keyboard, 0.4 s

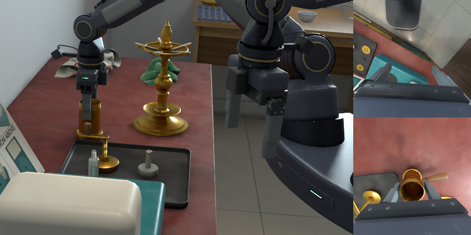R -189 576 1437, 0 100 0, 7 0 100, 64. L 144 375 874, 0 100 0, 39 0 -92, 110. Base. Camera 656, 3 37 93, 100 -7 0

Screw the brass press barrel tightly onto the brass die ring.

R> d1 r7 q3 z7
